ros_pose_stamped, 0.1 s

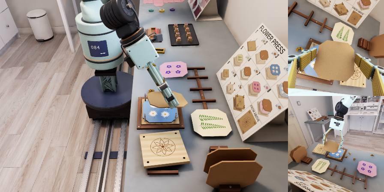R 835 418 123, 17 47 -87, 94 18 28, 139. Base. Camera 1473 363 674, -75 -4 -65, -2 100 -4
pose: {position: {x: 0.8348, y: 0.4178, z: 0.1230}, orientation: {x: -0.593, y: -0.763, z: -0.246, w: 0.081}}
gripper: {position: 0.1387}
base: {forward: 0.0000, left: 0.0000, turn_left: 0.000}

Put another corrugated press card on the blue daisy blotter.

pose: {position: {x: 0.8192, y: 0.4045, z: 0.1120}, orientation: {x: -0.632, y: -0.727, z: -0.227, w: 0.141}}
gripper: {position: 0.1308}
